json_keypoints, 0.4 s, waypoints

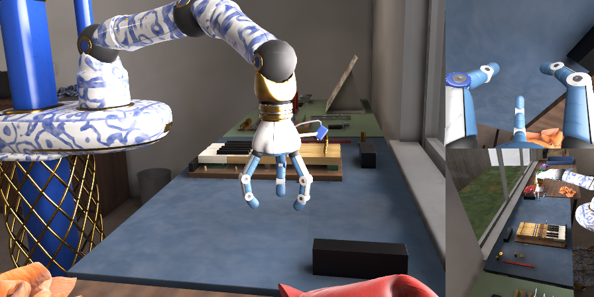R 580 -352 848, 0 -1 -100, -1 -100 1, 75, tips 0 -45 147, 39 22 147, -40 22 146. Base. Camera 680 -1158 1137, -24 94 -23, 97 23 -5
{"arm": {"points": [580.5, -350.9, 968.4, 580.6, -304.7, 848.0, 579.5, -399.2, 848.8], "thumb": [0.0, -45.2, 146.8], "index": [39.1, 22.3, 146.5], "middle": [-39.5, 22.5, 146.4]}, "base": [0.0, 0.0, 0.000]}

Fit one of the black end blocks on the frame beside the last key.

{"arm": {"points": [580.4, -350.7, 968.4, 580.5, -304.7, 848.0, 579.6, -399.1, 848.9], "thumb": [0.0, -45.1, 146.8], "index": [39.4, 22.4, 146.5], "middle": [-39.6, 22.5, 146.3]}, "base": [19.3, -19.8, 0.000]}
